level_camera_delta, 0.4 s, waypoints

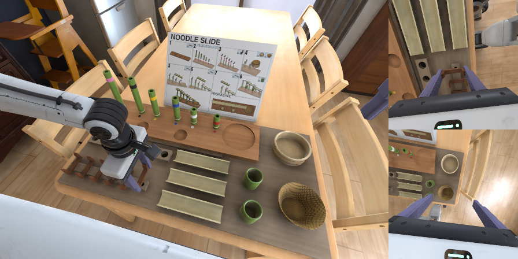R 359 205 184, 0 100 0, 97 0 -24, 128. L -158 497 211, 0 100 0, -25 0 -97, 65. Base. Head 14 52. Camera 1279, 0 79 62, 100 0 0

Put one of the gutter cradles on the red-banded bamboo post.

R500500500 L616450605500500500490 B500500500 E501499
